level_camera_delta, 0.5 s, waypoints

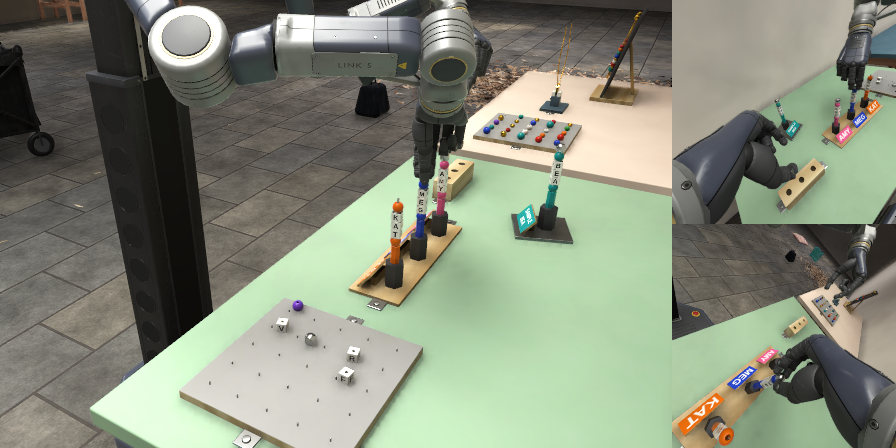R 137 339 817, 0 100 0, 17 0 98, 7, tips 14 34 125, 25 56 126, 6 58 126, -10 40 66, -21 39 60. L 242 282 1130, -21 91 -36, -63 15 76, 18, tips 15 -23 124, 15 -71 126, 6 -43 74, -10 -40 66, -21 -39 59. Base. Camera 487, 0 47 88, 100 0 0

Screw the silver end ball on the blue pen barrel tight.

R499501500499612500493t502511496i498496498m499496497r500500495l501500495 L499500500500500500499t500500500i500501499m500500500r500500500l500500500 B500500500
